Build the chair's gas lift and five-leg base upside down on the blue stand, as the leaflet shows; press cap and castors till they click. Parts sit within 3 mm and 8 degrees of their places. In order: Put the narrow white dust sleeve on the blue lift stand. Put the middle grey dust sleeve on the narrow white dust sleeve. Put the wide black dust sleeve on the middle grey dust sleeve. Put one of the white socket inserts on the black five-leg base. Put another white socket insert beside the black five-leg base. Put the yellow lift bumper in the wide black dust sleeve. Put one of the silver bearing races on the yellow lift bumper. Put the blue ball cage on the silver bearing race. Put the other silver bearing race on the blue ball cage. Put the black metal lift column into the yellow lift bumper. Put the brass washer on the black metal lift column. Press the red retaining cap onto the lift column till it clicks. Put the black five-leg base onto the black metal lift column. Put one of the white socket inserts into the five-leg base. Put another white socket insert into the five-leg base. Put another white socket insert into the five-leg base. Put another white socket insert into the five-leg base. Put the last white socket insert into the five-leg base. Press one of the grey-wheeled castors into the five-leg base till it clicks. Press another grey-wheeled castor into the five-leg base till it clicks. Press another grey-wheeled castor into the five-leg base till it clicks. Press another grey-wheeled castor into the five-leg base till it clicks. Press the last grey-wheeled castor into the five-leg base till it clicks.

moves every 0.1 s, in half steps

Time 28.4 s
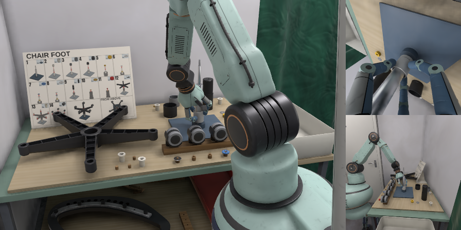C523 R520624535528585544404526511035t500473647i517511644m474516647e511500456

Rt500502499m503497499
Rt500499500i501501500m499500500
Rt500497500i503502500m497501500
R500500500t500495500i505503500m495502500
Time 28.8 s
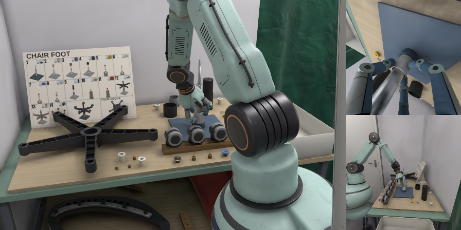C523 R520625535528585544404526511040t500471647i518512644m473517647e511500457

Rt500490500i512506502m491504500
Rt500492500i512506503m494502500
Rt500496500m498500500
Ri505502501
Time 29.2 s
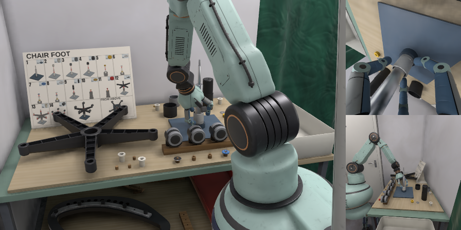C523 R519625535528585544404526511058t500463647i530518647m467519647e510500457

Ri503501500
hold
hold
R494482491
R485464481t500497500i503502500m498501500
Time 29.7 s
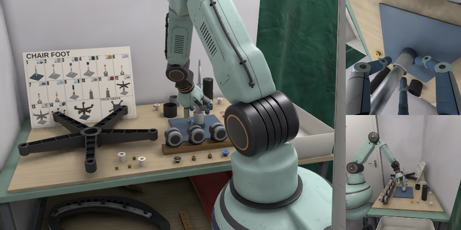C523 R519622534528585544404526511059t500463647i532519646m467519647e511499456

R470464474
R456476476500502502500
R443486490498502502500
R439492511498502502500
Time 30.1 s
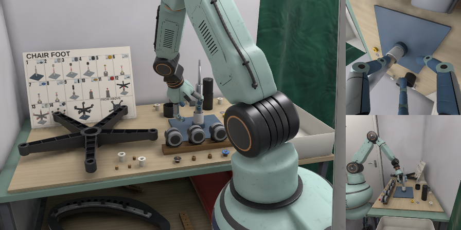C523 R508617531528585544404525512064t500460647i535520646m466520647e509497449

R446494541
R453494567
R462494589498500502500
R472496601
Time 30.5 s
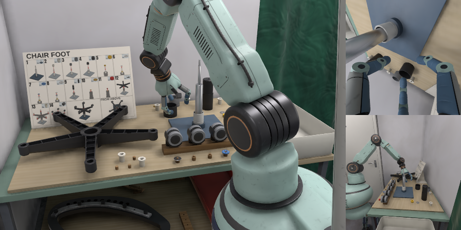C523 R498616546528586542404525512064t500460647i535520646m466520647e505503457

R479496606
R481496606500498502500
R483498605
R485500605500498502500
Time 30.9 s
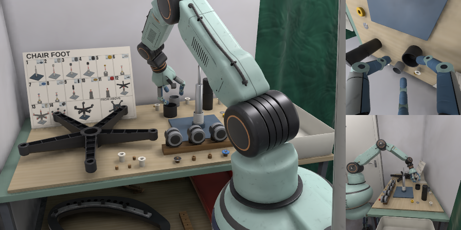C523 R494615570527587541404524511064t500460647i535520646m466520647e504516471

R488506601
R491512594500498500500
R494520578
R497528560502498500500
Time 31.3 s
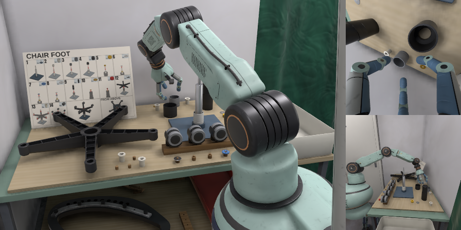C523 R492619588526588540404525510064t500460647i535520646m466520647e505534485

R502530543
R505526527502498500500
R504516513
hold
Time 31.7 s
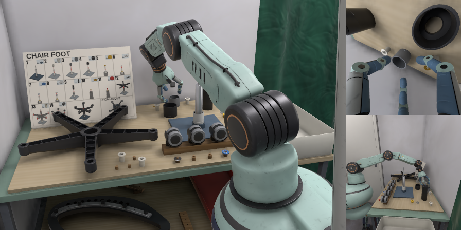C523 R493624594526588541403524509064t500460647i535520646m466520647e506544490

hold
hold
hold
R501510504
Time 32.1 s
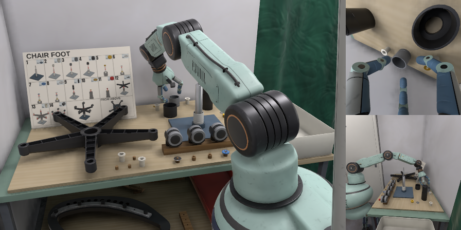C523 R493624594526587541403524509064t500460647i535520646m466520647e506544489

R504522509
R506530511
R506528511
R508526510
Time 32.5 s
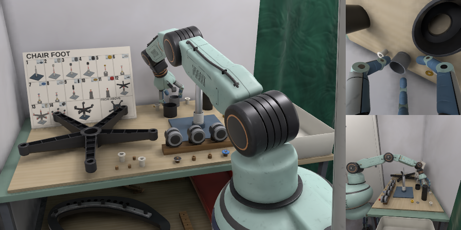C523 R494630596526587541403524509064t500460647i535520646m466520647e506549492

R506520509
R505516507
R503510507
hold
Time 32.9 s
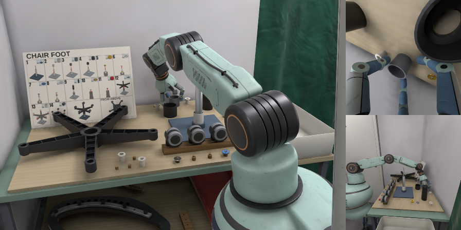C523 R495633597526587541403524509064t500460647i535520646m466520647e507553493

hold
Rt500505500i496497500m505497500
R500500500
Rt500505500m505497500
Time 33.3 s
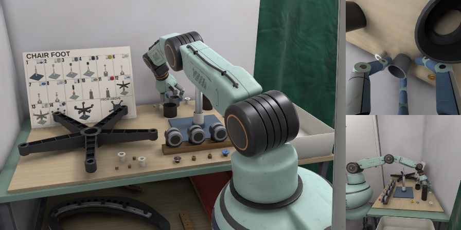C523 R495633597526587541403524509057t500464647i532518646m469518647e507553493

Ri496498500m501499500
Rt500500499i496498500
Rt500504499i496498499m506496498
Rt500508498i493496498m511494497
Rt500510498i491495497m513492496
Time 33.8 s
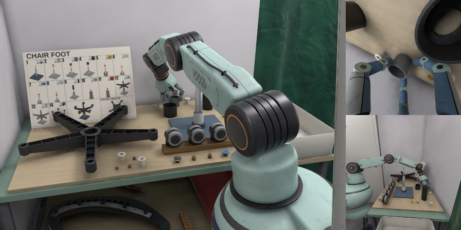C523 R495633597526587541403524509051t500465646i527515646m471518647e507553493

hold
Rt500510497i495497498m511490496
Rm510489496
hold
hold
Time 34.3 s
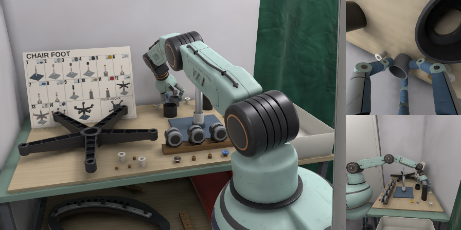C523 R495633597526587541403524509044t500466646i519511643m473519647e507553493

R500480498
R503456494
R507436481m509487496
R512426466
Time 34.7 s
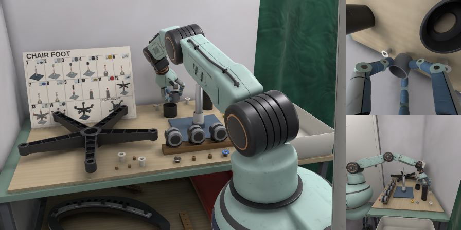C523 R496625596526587541403524509043t500466646i519511643m473519647e507545491

R517420450
R521418441
R524418437
R524420435
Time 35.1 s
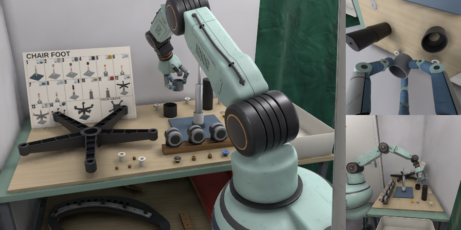C523 R500607583525587542403524509043t500466646i519511643m473519647e509522479

R524420433498502502500m508486496
R524420433
R524420433496500499500
R524420433
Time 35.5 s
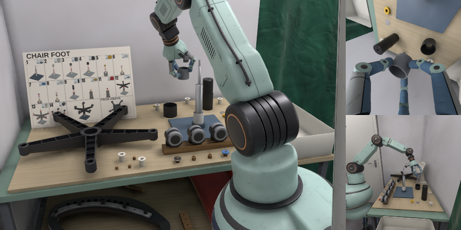C523 R506589569525588541403523509044t500466646i519511643m472518647e513504464

R524420433
R525420431
R525420431
R524424433
